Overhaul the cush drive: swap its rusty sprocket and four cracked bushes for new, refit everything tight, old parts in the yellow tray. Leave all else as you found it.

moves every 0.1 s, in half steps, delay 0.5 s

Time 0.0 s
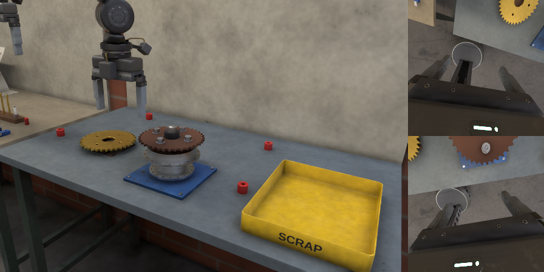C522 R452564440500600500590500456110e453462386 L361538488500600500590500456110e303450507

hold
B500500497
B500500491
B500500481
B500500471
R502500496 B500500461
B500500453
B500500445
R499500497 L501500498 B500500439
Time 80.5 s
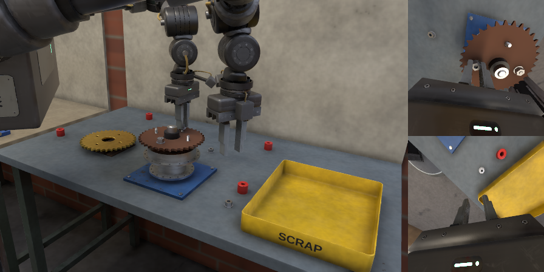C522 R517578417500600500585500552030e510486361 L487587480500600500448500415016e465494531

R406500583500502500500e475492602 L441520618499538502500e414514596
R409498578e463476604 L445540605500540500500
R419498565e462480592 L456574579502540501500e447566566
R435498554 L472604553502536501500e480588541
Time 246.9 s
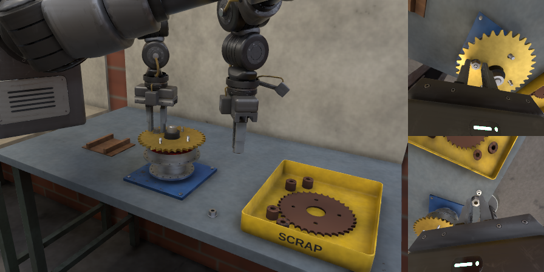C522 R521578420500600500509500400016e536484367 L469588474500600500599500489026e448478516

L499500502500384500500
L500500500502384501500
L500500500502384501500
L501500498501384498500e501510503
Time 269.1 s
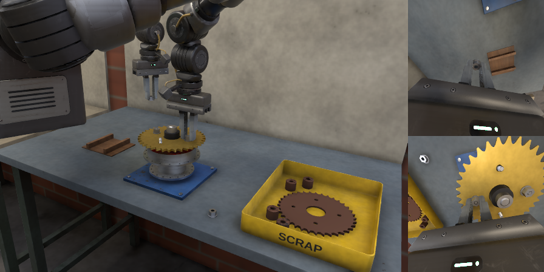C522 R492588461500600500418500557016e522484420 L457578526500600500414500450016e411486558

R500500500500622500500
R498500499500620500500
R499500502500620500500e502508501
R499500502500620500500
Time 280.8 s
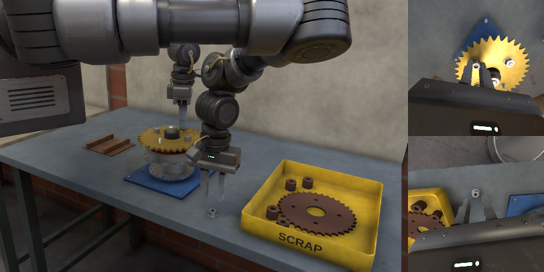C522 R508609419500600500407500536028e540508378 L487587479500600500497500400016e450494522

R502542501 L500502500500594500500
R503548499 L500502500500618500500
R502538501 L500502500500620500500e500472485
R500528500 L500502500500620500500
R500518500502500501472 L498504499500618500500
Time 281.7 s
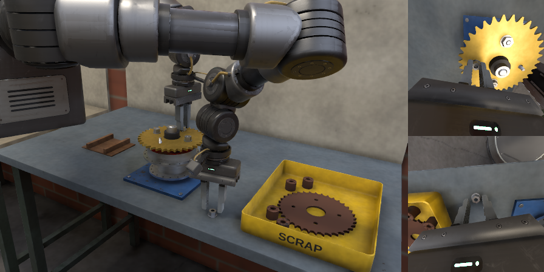C522 R508618419500600499407500536028e540515379 L487588479500600500429500429016e450490519

L500502500500618500500
L500502500500618500500e501492492
L500502500500618500500
L500502500500618500500e499500502
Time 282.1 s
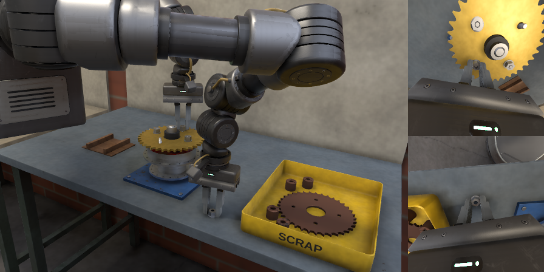C522 R508620419499600500407499536016e540517378 L487588479500600500400500506016e450484516

L500502500500618500500
L500502500500618500500e500506504
L500502500500618500500
L500502500499620502500e501504503
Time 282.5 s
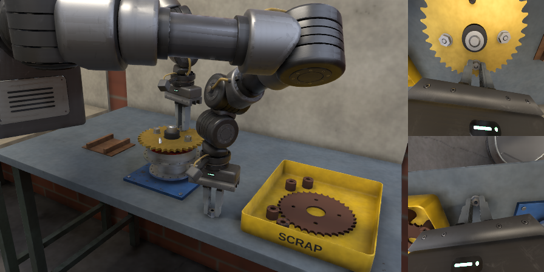C522 R508620419499600500407499536016e540517378 L487588479500600500440500580016e450480513

L500504500500620500500e501506503
L500502500500620500500e500506504
L500502500500618500500e500502500
L500502500499618502500e501502498
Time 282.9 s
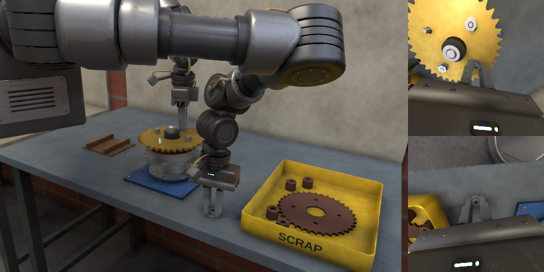C522 R508620419499600500407499536016e540516378 L487588479500600500520499598016e450480513

L500502500499618502500e501500498
L500502500500618500500e503504499
L500502500500618500500
L500502500500612500510
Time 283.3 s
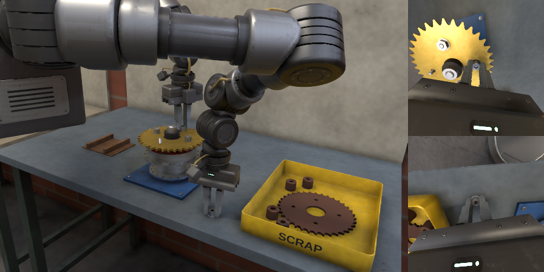C522 R508620419499600500407499536016e540517378 L487588479500600500587500549016e450480513

L500502500500570500500
L500502500500528500500
hold
L499500502500492500500
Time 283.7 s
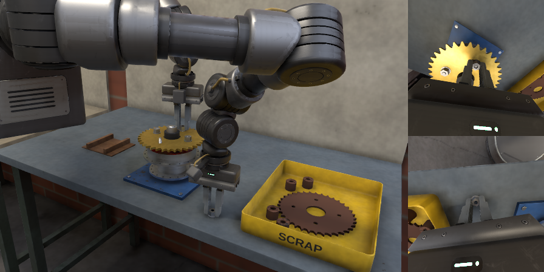C522 R508620419499600500407499536016e540516378 L487588479500600500594500466016e450480513

L498500499500450500500
L498500499500406500500
L500500500500384500500
L500500500500380500500
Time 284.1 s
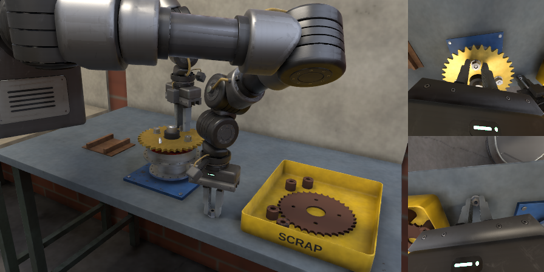C522 R508620419499600500407499536016e540517378 L487588479500600500564500423026e450478511

L500500500500378500500
L500500500500378500500e501522513
L500500500500380500500
L500500500500380500500
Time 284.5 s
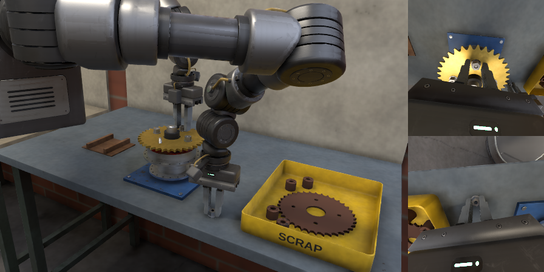C522 R508620419499600500407499536016e540516378 L487588479500600500585500448026e450480513

L500500500500378500500
L498500499500378500500
L498500499502380501500
L500500500502380501500
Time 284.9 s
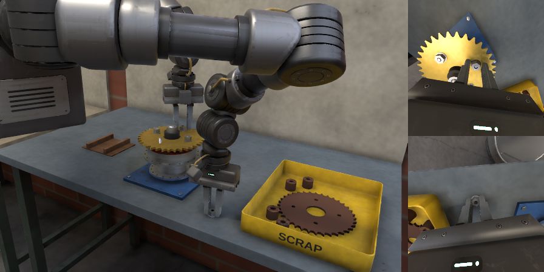C522 R508620419499600500407499536016e540517378 L487588479500600500595500533026e450486517

L500500500500380500500e499516506
L500500500501378498500e499500502
L500500500501380498500
L500500500500380500500e501498498
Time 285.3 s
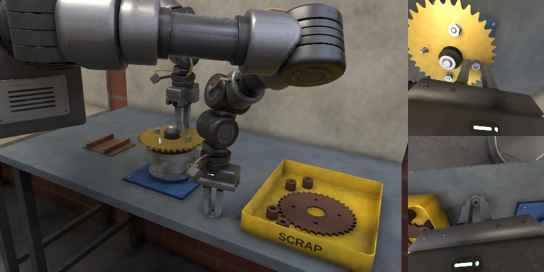C522 R508620419499600500407499536016e540516378 L487588479500600500536500593026e450491520

L498500499500378500500e501500498
L500498500500378500500e502496496
L500500500500380500500e501498498
L500500500500380500500e500500500
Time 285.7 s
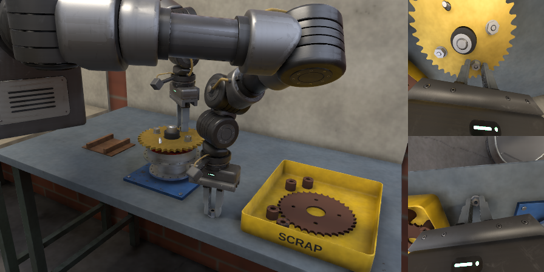C522 R508620419499600500407499536016e540516378 L487588479500600500452500588026e450495522

L498500499500380500500e500500500
L498500499500380500500e500500500
L500500500500380500500e499492497
L500500500500386500474
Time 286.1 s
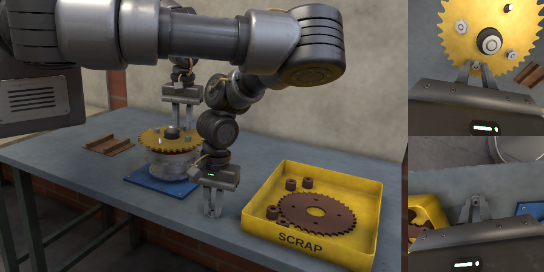C522 R508620419499600500407499536016e540516378 L487588479500600500402500519026e450495522

L500498500500426500500
hold
L500500500500496500500
hold
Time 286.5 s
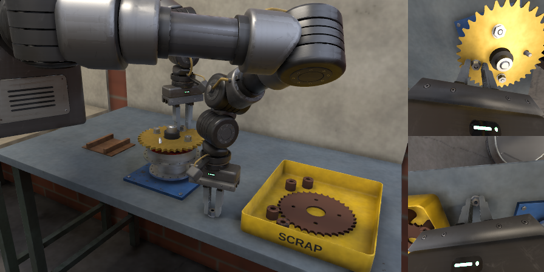C522 R508620419499600500407499536016e540516378 L487588479500600500422500438026e450495521

hold
R500474500500490500500e500472504 L500500500500548500500e499484497
R500446500500476500500 L500500500500598500500
R499430502501446498500 L500500500500620500500
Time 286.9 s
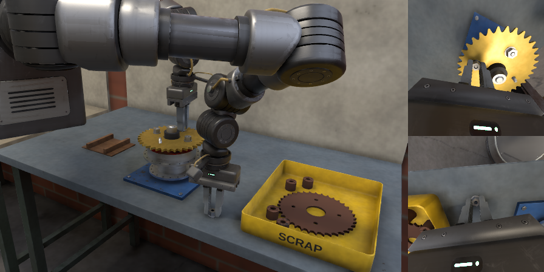C522 R508620419499600500407499536016e540517378 L487588479500600500465500406016e450496522

R502428501498418499500 L500500500500620500500e499470488
R512422503498404499500 L500500500500620500500
R523414503500404500500 L500500500500620500500
R541402507500406500500e488420462 L500500500500622500500
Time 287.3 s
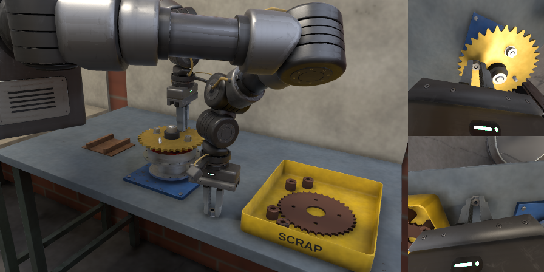C522 R508618419499600500406499534016e540515378 L487588479500600500454500411016e450495521

R552398510499412502500e485418460 L500500500500622500500
R551410509499426502500 L500500500500620500500
R539432506500444500500 L500500500500620500500e501472478
R520464504498470499500 L500500500500622500500
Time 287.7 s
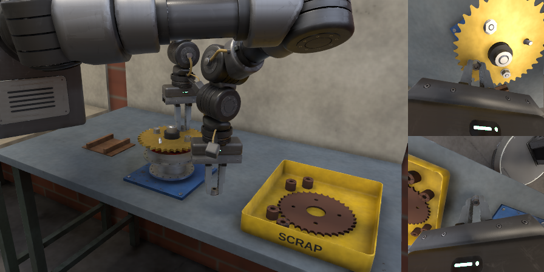C522 R509603419500600500402500482016e539502377 L487588479500600500403500477016e450489519

R508488501498488499500 L500500500500622500500e500488489
L500500500500622500500
L500500500500620500500e500502500
L500500500500620500500
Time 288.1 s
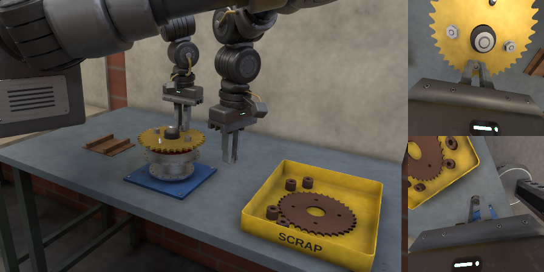C522 R519583420499600501430500428016e537486369 L487588479500600500420500560016e450484516

L500500500500620500500e502504501
L500500500500622500500e501504503
L500500500500622500500e501504503
L500500500500622500500e501500498
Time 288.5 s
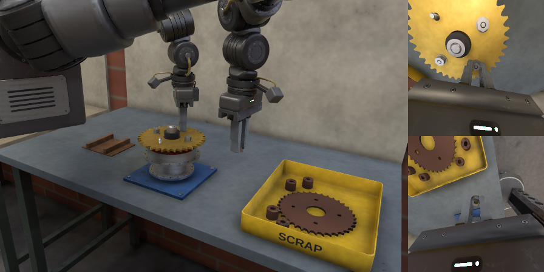C522 R521578421500600500441500419016e536483367 L487588479500600500495500600016e450480513

L500500500500622500500e501500498
L500500500500622500500e501500498
L500500500500622500500e501500498
L500500500500620500500
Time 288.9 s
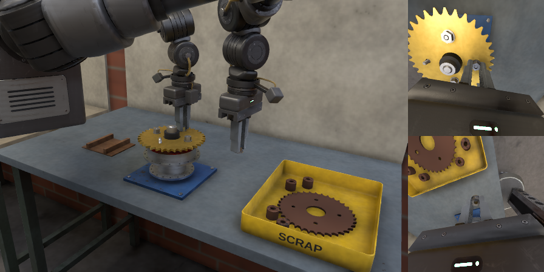C522 R521578421500600500441500419016e536483367 L487588479500600500573500568016e450481513

L500500500500614500510
L500500500500572500500
hold
L500500500500504500500
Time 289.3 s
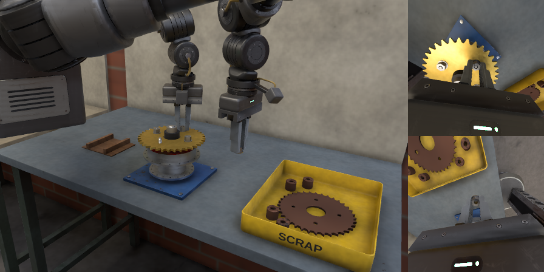C522 R521578421500600500441500419016e536483367 L487588479500600500599500487016e450480513

L499500502500492500500
L500500500500452500500
L500500500500408500500
L500500500500384500500
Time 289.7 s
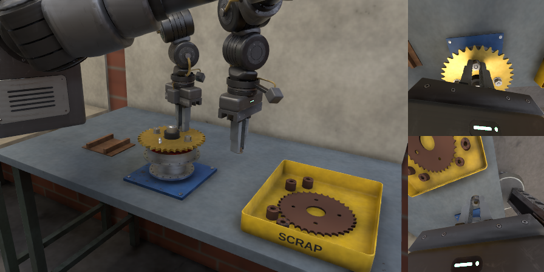C522 R521578421500600500441500419016e536483368 L487588479500600500565500424018e450478511

L499500502500378500500
L498500499500380500500
L498500499502378501500
L500500500502380501500e501524512
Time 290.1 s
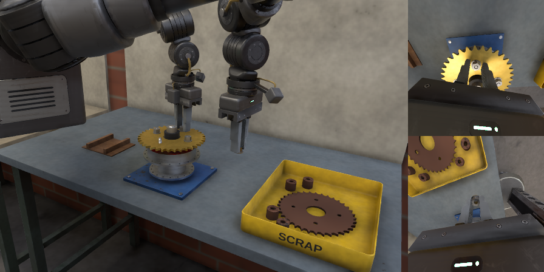C522 R521578421500600500441500419016e536483367 L487588479500600500573500432026e450479511

L500500500500380500500
L500500500501378498500
L500500500500380500500
L500500500500380500500e500522509
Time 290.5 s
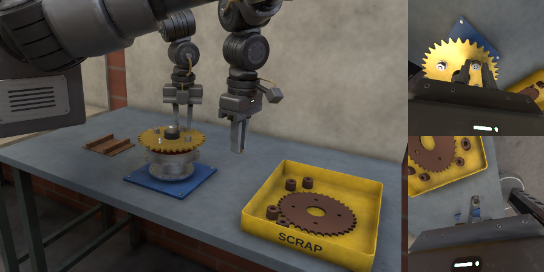C522 R521578421500600500441500419016e536483367 L487588479500600499599500510026e450485516

L498500499500378500500
L498500499500380500500
L500500500500380500500e500502500
L500500500500380500500
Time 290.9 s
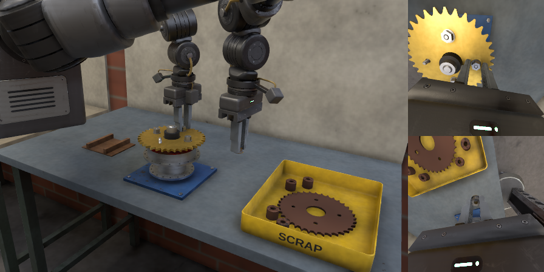C522 R521578421500600500441500419016e536483367 L487588479500600500556500583026e450490519

L500498500502380501500e502494496
L500500500500378500500e501498498
L500500500500378500500e501498498
L498500499500380500500e500502500
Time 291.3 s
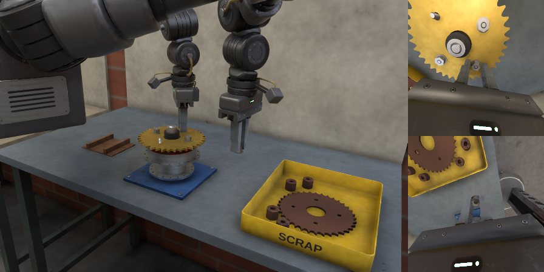C522 R521578421500600500441500419016e536484367 L487588479500600500473500596026e450496522

L500498500500380500500e500502500
L500500500500378500500e501498498
L500500500500378500500
L500500500500380500500e501498498
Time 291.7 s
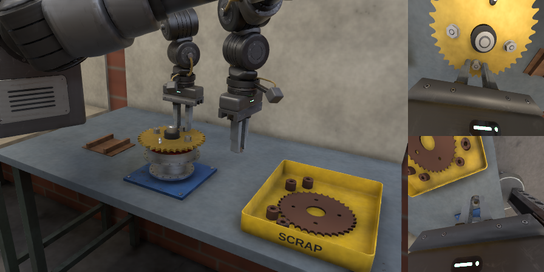C522 R521578421500600500441500419016e536483367 L487588479500600500409500541026e450495521

L497500501500388500474
L499500502500428500500e500500500
L500500500
L500500500500496500500
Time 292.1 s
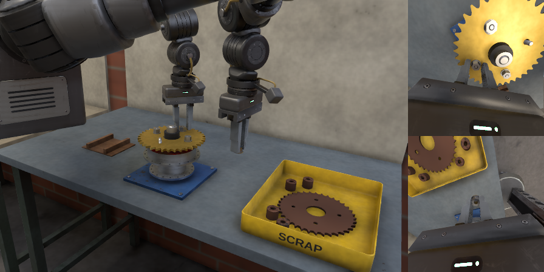C522 R521578421500600500441500419016e536484367 L487588479500600500410500456026e450495521

hold
hold
hold
hold
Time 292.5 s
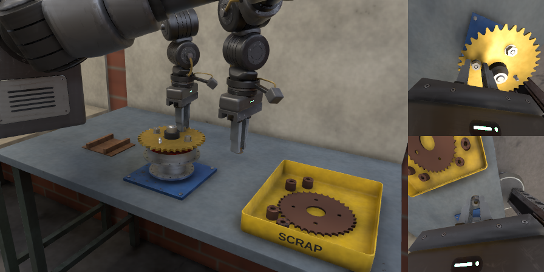C522 R521578421500600500441500419016e536483367 L487588479500600500463500407020e450496522

L500500500500548500500
L500500500500598500500
L500500500500620500500e499470488
L500500500500620500500
L500500500500620500500
L500500500500620500500
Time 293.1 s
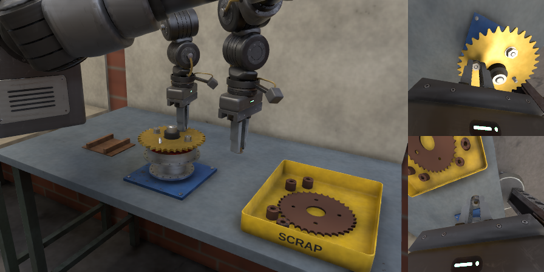C522 R521578421500600500441500419016e536483368 L487588479500600500465500406016e450496522

L500500500500620500500e501470483
L500500500500620500500
L500500500500622500500
L500500500500622500500
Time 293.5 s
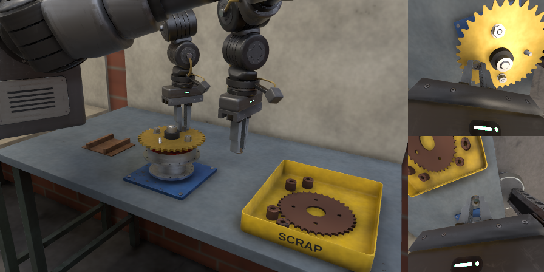C522 R521578421500600500441500419016e536484367 L487589479500600500409500458016e450491520

L500500500500622500500
L500500500500620500500e501486487
L500500500500620500500
L500500500500622500500e499496497
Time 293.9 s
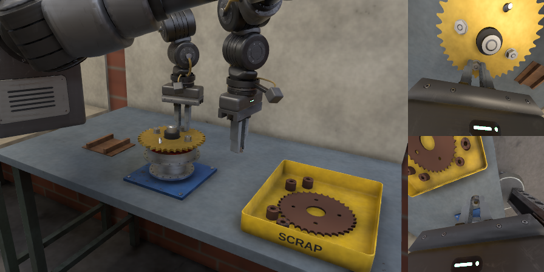C522 R521578421500600500441500419016e536483368 L487589479500600500409500542016e450485516

L500500500500620500500
L500500500500620500500e501506503
L500500500500622500500e500506504
L500500500500622500500e501504503
